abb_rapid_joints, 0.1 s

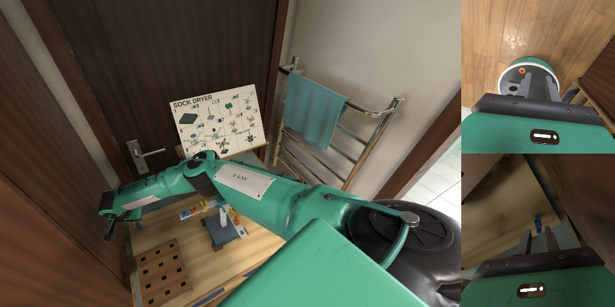R joints 69 -1 -109 46 70 -61 -87, 708 -6 893, 22 -13 -97, 55 83 1, 28. L joints -50 -4 27 99 -157 53 -123, 5 402 704, 0 0 -100, 100 3 0, 30. Torso joints 859. Base. Head -38 42. Camera 120 -50 1657, 59 -46 -66, -61 -79 0
T_ROB_R: MoveAbsJ [68.8,-1.1,-108.9,45.8,69.7,-61.1,-87.1], vmax, fine, tool0;
T_ROB_R: g_MoveTo 28.4;
T_ROB_L: MoveAbsJ [-50.3,-3.5,26.8,98.6,-156.9,53.1,-123.0], vmax, fine, tool0;
T_ROB_L: g_MoveTo 30.0;
Set_torso [858.7];
Set_base [0.0,0.0,0.0];
Set_head [-37.6,41.5];

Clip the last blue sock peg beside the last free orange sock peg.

T_ROB_R: MoveAbsJ [67.0,-2.5,-108.6,41.5,69.8,-59.9,-89.0], vmax, fine, tool0;
Set_base [0.2,-0.1,0.0];
Set_head [-37.5,41.6];
